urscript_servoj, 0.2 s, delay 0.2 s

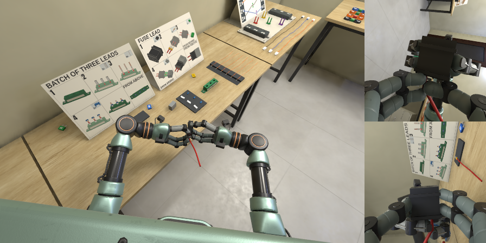R joints 1 -3 91 85 -78 93, 474 9 175, 21 98 -4, -3 -3 -100, 33, tips 0 -24 145, 12 26 146, -12 25 146. L joints -1 -1 104 70 -88 110, 438 14 167, 12 -94 -32, 14 -30 94, 0, tips 0 7 129, 12 -7 131, -12 -6 131. Torso joints 755. Base. Camera 125 8 725, 57 7 -82, 11 -99 0
servoj([0.0173, -0.0510, 1.5850, 1.4765, -1.3568, 1.6276]) # right
rq_move(189) # right
set_thumb([0.000, -0.024, 0.145]) # right
set_index([0.012, 0.026, 0.146]) # right
set_middle([-0.012, 0.025, 0.146]) # right
servoj([-0.0157, -0.0142, 1.8067, 1.2143, -1.5303, 1.9187]) # left
rq_move(255) # left
set_thumb([0.000, 0.007, 0.129]) # left
set_index([0.012, -0.007, 0.131]) # left
set_middle([-0.012, -0.006, 0.131]) # left
set_torso([0.755])
set_base([0.000, 0.000, 0.0000])

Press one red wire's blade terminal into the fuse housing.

servoj([0.0063, -0.0474, 1.5950, 1.4796, -1.3716, 1.6359]) # right
rq_move(218) # right
set_thumb([0.000, 0.005, 0.132]) # right
set_index([0.012, 0.002, 0.138]) # right
set_middle([-0.012, 0.003, 0.138]) # right
servoj([-0.0314, -0.0174, 1.8301, 1.2082, -1.5278, 1.9220]) # left
set_thumb([0.000, 0.001, 0.123]) # left
set_index([0.012, -0.002, 0.126]) # left
set_middle([-0.012, -0.001, 0.126]) # left
set_base([0.000, 0.000, -0.0003])
